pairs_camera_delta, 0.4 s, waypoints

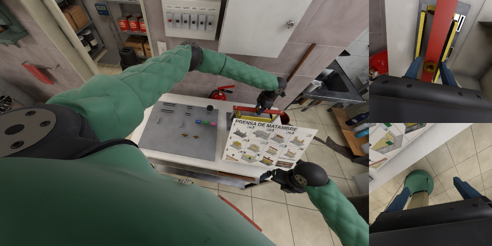R 434 292 634, 1 54 84, 88 40 -26, 110. L 491 -88 880, 0 54 84, -14 84 -53, 48. Base. Head 29 57. Camera 857, -1 -53 -84

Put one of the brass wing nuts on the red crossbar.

R: position x=+0 y=+0 z=+0 rotation rx=+0.0 ry=+0.1 rz=-0.1 | L: position x=-13 y=-22 z=-38 | base forward=+0 left=+0 turn_left=+0.0
